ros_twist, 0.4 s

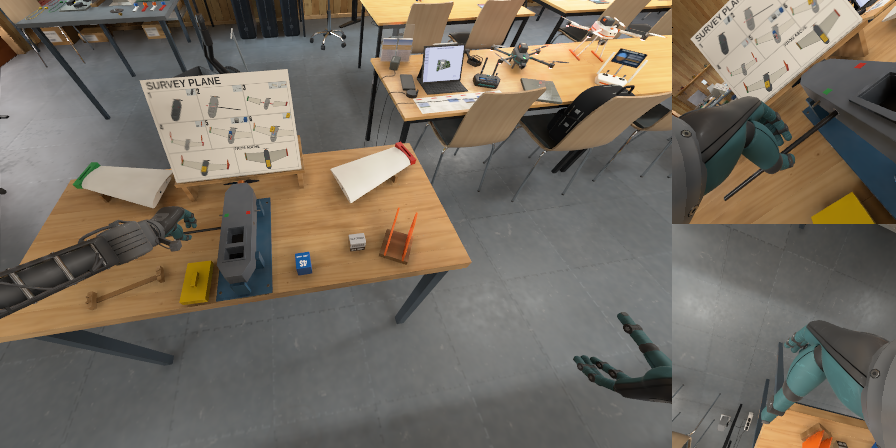R 396 -499 190, 86 0 -50, -50 0 -86, 96, tips 15 -12 123, 21 106 124, 4 106 125, -13 107 122. L 580 495 99, 20 6 -98, -96 -19 -21, 21, tips 15 -29 124, 24 -65 125, 7 -65 125, -10 -40 66. Base. Head 8 55. Camera 231 10 720, 57 8 -82, 14 -99 0

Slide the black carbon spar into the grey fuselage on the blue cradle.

right_twist: {linear: {x: 0.000, y: 0.000, z: 0.000}, angular: {x: 0.00, y: 0.00, z: 0.00}}
right_gripper: {position: 0.096}
right_thumb: {thumb_x: 0.000, thumb_y: 0.000, thumb_z: 0.000}
right_index: {index_x: 0.000, index_y: 0.000, index_z: 0.000}
right_middle: {middle_x: 0.000, middle_y: 0.000, middle_z: 0.000}
right_ring: {ring_x: 0.000, ring_y: 0.000, ring_z: 0.000}
left_twist: {linear: {x: -0.042, y: 0.136, z: -0.003}, angular: {x: 0.00, y: 0.00, z: 0.00}}
left_gripper: {position: 0.021}
left_thumb: {thumb_x: 0.000, thumb_y: 0.000, thumb_z: 0.000}
left_index: {index_x: 0.000, index_y: 0.000, index_z: 0.000}
left_middle: {middle_x: 0.000, middle_y: 0.000, middle_z: 0.000}
left_ring: {ring_x: 0.000, ring_y: 0.000, ring_z: 0.000}
cmd_vel: {linear: {x: 0.000, y: 0.000}, angular: {z: 0.000}}
head: {pan: 0.00, tilt: 0.00}
